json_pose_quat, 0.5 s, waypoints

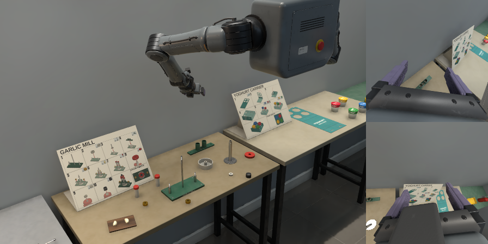R 514 -338 1449, 71 -40 -58, -3 -84 54, 94. L 603 12 1201, 54 -63 -56, -76 -65 0, 94. Base. Camera -906 1142 1919, 74 -52 -43, -58 -81 -4
{"right": {"position": [0.514, -0.338, 1.449], "rotation": [0.266, 0.885, 0.093, 0.371], "gripper": 0.094}, "left": {"position": [0.603, 0.012, 1.201], "rotation": [0.198, 0.800, -0.371, 0.427], "gripper": 0.094}, "base": [0.000, 0.000, 0.000]}

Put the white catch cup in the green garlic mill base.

{"right": {"position": [0.514, -0.337, 1.449], "rotation": [0.263, 0.886, 0.091, 0.370]}, "left": {"position": [0.602, 0.012, 1.201], "rotation": [0.197, 0.802, -0.368, 0.426]}, "base": [-0.026, -0.057, 0.127]}
